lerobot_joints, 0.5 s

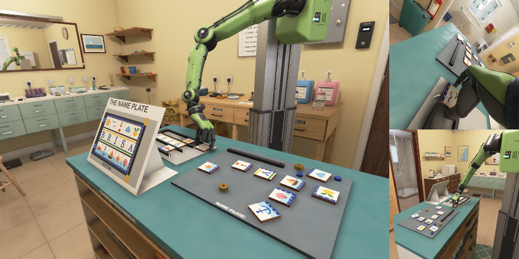R joints -55 55 68 28 30, 117 -544 22, 8 -19 -98, 92 39 0, 42, tips 14 8 125, 15 86 125, 7 44 69, -10 41 60. Torso joints 932. Base. Camera 877 -838 367, -90 30 -32, 33 94 -3
{"j1.pos": -54.8, "j2.pos": 55.3, "j3.pos": 67.5, "j4.pos": 28.1, "j5.pos": 30.0, "grip.pos": 43, "thumb_x.pos": 14.4, "thumb_y.pos": 8.1, "thumb_z.pos": 124.5, "index_x.pos": 15.1, "index_y.pos": 85.5, "index_z.pos": 125.4, "middle_x.pos": 6.6, "middle_y.pos": 43.6, "middle_z.pos": 68.5, "ring_x.pos": -9.9, "ring_y.pos": 41.5, "ring_z.pos": 59.8, "t1.pos": 931.9, "forward.pos": 0.0, "left.pos": 0.0, "turn_left.pos": 0.0}

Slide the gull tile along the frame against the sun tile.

{"j1.pos": -59.8, "j2.pos": 60.4, "j3.pos": 77.0, "j4.pos": 13.8, "j5.pos": 33.8, "grip.pos": 44, "thumb_x.pos": 14.5, "thumb_y.pos": 8.3, "thumb_z.pos": 124.5, "index_x.pos": 15.1, "index_y.pos": 84.9, "index_z.pos": 125.4, "middle_x.pos": 6.6, "middle_y.pos": 44.1, "middle_z.pos": 73.2, "ring_x.pos": -9.9, "ring_y.pos": 40.3, "ring_z.pos": 65.1, "t1.pos": 931.8, "forward.pos": 0.0, "left.pos": 0.0, "turn_left.pos": 0.0}
